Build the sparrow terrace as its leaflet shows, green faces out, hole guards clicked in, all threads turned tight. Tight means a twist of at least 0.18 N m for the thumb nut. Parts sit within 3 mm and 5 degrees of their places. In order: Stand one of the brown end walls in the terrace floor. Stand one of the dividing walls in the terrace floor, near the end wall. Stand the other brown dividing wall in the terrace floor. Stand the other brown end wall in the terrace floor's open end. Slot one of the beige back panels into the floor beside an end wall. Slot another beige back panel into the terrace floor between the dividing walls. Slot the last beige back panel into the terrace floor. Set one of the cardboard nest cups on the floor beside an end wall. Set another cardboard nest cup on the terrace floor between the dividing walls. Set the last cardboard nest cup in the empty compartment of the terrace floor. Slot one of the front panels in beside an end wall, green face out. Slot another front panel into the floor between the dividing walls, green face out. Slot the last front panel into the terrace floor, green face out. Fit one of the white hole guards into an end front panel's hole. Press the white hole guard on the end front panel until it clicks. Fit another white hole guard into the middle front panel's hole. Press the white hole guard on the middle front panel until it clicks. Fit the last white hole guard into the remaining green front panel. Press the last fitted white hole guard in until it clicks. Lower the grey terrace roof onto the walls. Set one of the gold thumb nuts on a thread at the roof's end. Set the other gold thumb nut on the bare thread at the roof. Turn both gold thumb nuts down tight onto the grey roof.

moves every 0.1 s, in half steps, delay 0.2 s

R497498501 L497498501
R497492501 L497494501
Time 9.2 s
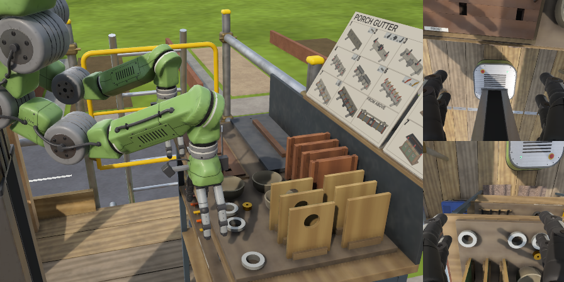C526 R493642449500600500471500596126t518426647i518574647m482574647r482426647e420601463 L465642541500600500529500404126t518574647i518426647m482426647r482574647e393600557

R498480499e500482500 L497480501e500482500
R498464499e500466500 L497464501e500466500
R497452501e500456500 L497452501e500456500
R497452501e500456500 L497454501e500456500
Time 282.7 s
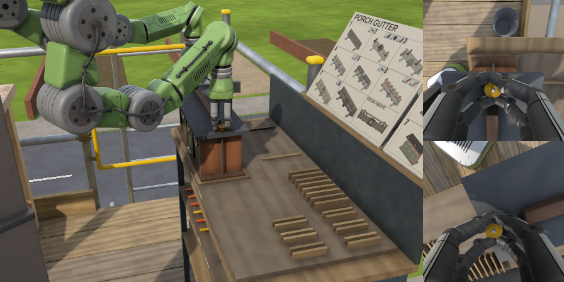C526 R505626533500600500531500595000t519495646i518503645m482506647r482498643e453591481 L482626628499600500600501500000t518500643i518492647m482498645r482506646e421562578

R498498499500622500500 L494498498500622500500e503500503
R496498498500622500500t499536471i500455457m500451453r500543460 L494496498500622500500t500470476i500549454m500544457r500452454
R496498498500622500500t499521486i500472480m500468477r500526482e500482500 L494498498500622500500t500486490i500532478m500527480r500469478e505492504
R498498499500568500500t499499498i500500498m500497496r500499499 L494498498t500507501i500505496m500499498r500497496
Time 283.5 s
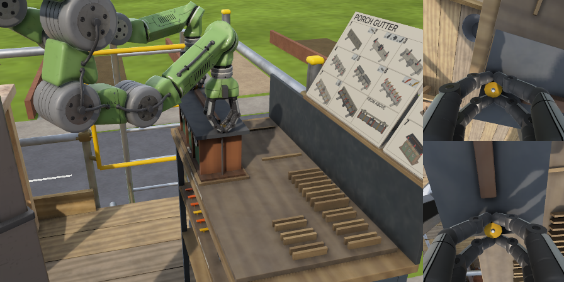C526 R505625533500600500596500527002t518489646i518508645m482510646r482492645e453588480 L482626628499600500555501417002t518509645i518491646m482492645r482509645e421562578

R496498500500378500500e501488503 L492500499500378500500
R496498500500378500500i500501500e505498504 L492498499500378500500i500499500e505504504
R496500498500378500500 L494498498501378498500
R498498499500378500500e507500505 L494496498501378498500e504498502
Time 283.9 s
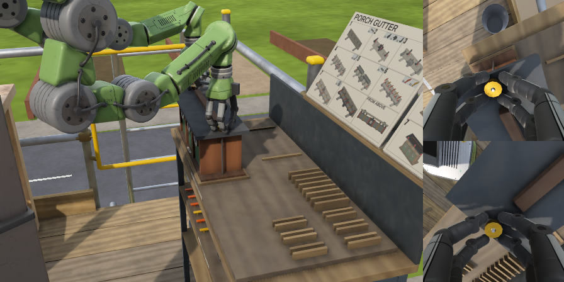C526 R505626533500600500539500592013t519486647i518515647m482514647r482486647e452584479 L481626628499600500600501491012t518514646i518486646m482486647r482514646e421566578

R496500498500378500500 L493500497500378500500
R496498500500378500500e507502505 L494500498500378500500e507492505
R496498500500378500500 L496498498500378500500
R498498499500378500500 L494498498500380500500
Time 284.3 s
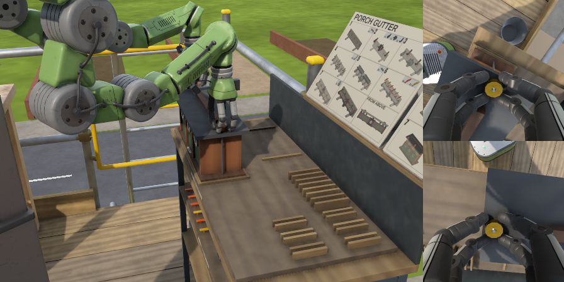C526 R505626533500600500443500582013t519486647i518515647m482514647r482486647e452584479 L481625628500600500560500580013t518514646i518486646m482486647r482514646e421568578

R496498498500378500500 L494498498500378500500
R496498498500380500500 L493500497500378500500
R496498500501378498500 L494498498501378498500
R496500500501378498500 L494498498501378498500
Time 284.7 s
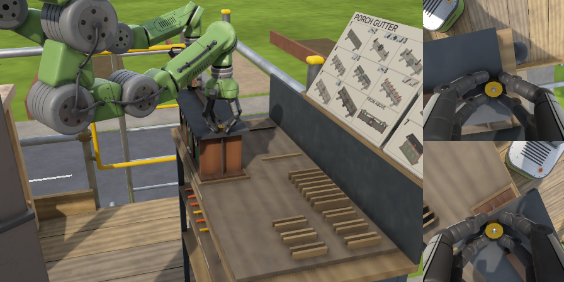C526 R505625533500600500402500517013t519486647i518515647m482514647r482486647e451581479 L482626628499600500487500599013t518514646i518486646m482486647r482514646e422569579

R496498498500378500500 L494498498500378500500
R496498498500378500500 L494498498500378500500
R496498498500378500500 L494500498500378500500
R496500500500378500500 L493498497500378500500
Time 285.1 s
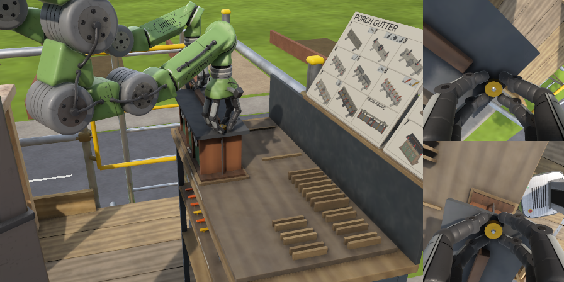C526 R505625532500600500425500434013t519486647i518515647m482514647r482486647e451580478 L482625628500600500414500551013t518514646i518486646m482486647r482514646e422571579

R496500500500378500500e512536512 L493498497501378498500e503492503
R496498498500380500500 L494498500501380498500
R498498499500378500500e508514508 L494500500500378500500e503488503
R496498498500378500500t500505500i500495500m500494500r500505500e507504505 L494496498500378500500t500495500i500505500m500505500r500496500e505486504
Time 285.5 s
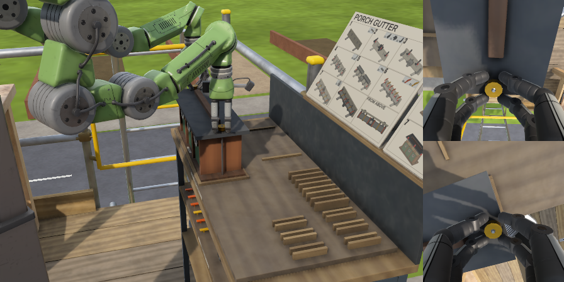C526 R505626533500600500515500401013t519486647i518515647m482514647r482486647e452583479 L481626628500600500411500455013t518514646i518486646m482486647r482514646e422571579

R496500500500378500500 L494498498500378500500
R496500500500404500500t500505500i500495500r500505500 L494498498501404498500t500495500m500505500r500496500
R496498498500452500500t500505500i500495500m500494500r500505500 L493498497501452498500t500495500i500505500m500505500r500496500
Rt500505500i500495500m500495500r500505500 Lt500495500i500505500m500505500r500496500
